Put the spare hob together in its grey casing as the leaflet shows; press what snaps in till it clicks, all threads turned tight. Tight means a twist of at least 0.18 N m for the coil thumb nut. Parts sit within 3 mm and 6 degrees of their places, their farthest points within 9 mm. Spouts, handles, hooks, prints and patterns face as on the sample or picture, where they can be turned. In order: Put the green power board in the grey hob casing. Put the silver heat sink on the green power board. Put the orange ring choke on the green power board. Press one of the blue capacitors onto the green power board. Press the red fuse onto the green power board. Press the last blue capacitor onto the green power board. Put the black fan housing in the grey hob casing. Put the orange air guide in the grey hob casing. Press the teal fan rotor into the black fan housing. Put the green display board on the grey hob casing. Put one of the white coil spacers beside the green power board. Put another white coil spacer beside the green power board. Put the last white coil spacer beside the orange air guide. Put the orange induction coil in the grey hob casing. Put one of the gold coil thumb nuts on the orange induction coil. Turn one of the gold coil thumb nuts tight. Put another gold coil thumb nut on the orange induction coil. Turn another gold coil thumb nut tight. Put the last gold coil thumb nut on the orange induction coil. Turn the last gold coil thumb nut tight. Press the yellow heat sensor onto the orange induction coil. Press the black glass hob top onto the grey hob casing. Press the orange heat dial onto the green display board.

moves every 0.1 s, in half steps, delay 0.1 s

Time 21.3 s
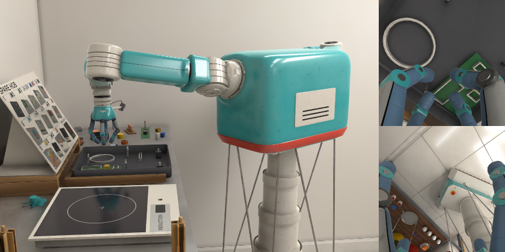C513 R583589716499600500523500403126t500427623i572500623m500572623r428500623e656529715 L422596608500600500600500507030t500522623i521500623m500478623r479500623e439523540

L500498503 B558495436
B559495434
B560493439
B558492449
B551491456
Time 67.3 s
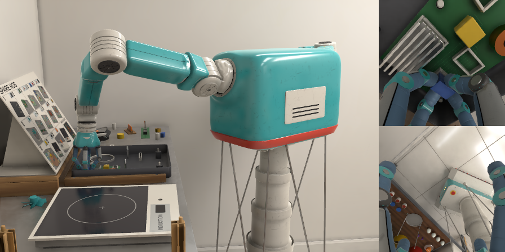C513 R578590723499600500524500403126t500427623i572500623m500572623r428500623e651529723 L413612575494600494599507513010t500513622i515500622m500489622r482500623e445516529

L501530498
hold
hold
L501518498
L501508498
L501500498
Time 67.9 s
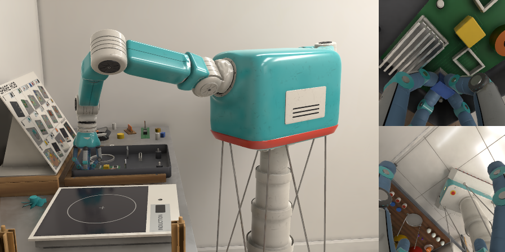C513 R578590723499600500524500403126t500427623i572500623m500572623r428500623e651529723 L414612575494600494599507513010t500512622i515500622m500489622r482500623e445516529

L501494498
L501494498
L501496498
hold
hold
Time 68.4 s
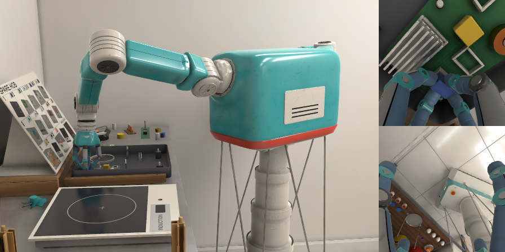C513 R578590723499600500524500403126t500427623i572500623m500572623r428500623e651529723 L414611575495600492599506513010t500513622i516500622m500489622r482500623e446515529

hold
L500510500
L500518500
L501516498
hold
